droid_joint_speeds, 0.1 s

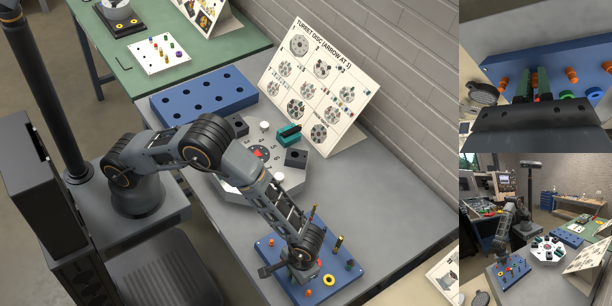R joints 58 43 94 0 44 -58, 321 -423 50, 0 0 -100, 1 100 0, 12. Torso joints 527. Base. Camera -91 -718 1153, 34 52 -78, 85 -52 2

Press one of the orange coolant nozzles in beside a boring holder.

[-0.05, -0.29, 0.18, 0.00, 0.12, 0.05, 1.00, 0.000, 0.000, 0.000, 0.00]
